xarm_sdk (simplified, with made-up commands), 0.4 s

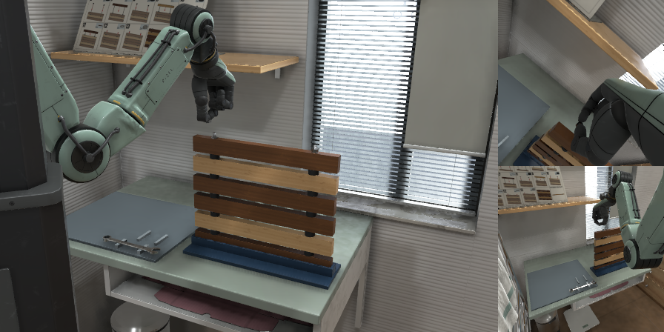R 358 -459 1075, 1 0 -100, 77 -64 1, 1, tips 22 40 129, 25 67 132, 8 54 77, -13 51 69. Base. Camera -745 -151 1342, 89 -33 -31, -34 -94 1
arm.set_servo_cartesian([358.0, -459.0, 1075.2, 179.7, -0.2, 50.0])
arm.set_gripper_position(5)
arm.move_thumb(21.9, 40.4, 129.1)
arm.move_index(24.7, 66.7, 131.6)
arm.move_middle(8.3, 53.6, 77.4)
arm.move_ring(-13.3, 50.9, 69.1)
base.move(0.0, 0.0, 0.0)

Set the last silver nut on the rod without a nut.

arm.set_servo_cartesian([324.6, -480.5, 1068.2, 180.1, -0.1, 52.8])
arm.set_gripper_position(4)
arm.move_thumb(23.1, 45.2, 126.9)
arm.move_index(25.6, 61.8, 129.1)
arm.move_middle(8.2, 53.1, 78.1)
arm.move_ring(-13.2, 50.6, 69.5)
